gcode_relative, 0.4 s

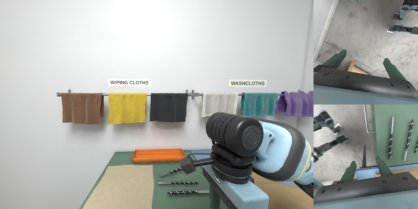R 361 -264 937, 0 -1 -100, 95 -31 1, 57. L 470 278 985, 1 0 -100, -100 0 -1, 110. Base. Head -26 5. Camera 243 -40 1217, 90 -44 -9, -44 -90 0

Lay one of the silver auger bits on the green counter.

T1 G91 G1 X11.7 Y42.5 Z5.9 A-0.2 B0.1 C15.4 S47.8
